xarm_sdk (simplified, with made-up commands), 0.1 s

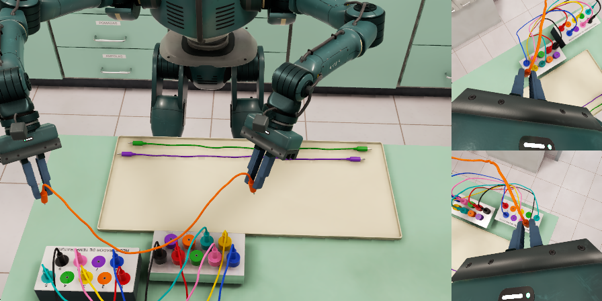R 702 -262 263, 53 24 -82, 55 -82 12, 12. L 653 149 258, 46 -30 -83, -67 -74 -10, 12. Base. Camera 1361 128 1114, -68 -3 -74, -5 100 0
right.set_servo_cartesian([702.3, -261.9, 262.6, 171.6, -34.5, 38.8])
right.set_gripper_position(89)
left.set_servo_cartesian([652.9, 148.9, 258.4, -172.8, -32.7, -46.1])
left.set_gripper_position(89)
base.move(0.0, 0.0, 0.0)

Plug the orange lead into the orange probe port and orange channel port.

right.set_servo_cartesian([733.4, -258.3, 253.0, 175.3, -39.2, 29.0])
right.set_gripper_position(0)
left.set_servo_cartesian([674.0, 109.1, 250.8, -175.4, -37.7, -38.1])
left.set_gripper_position(0)
base.move(0.0, 0.1, 0.0)
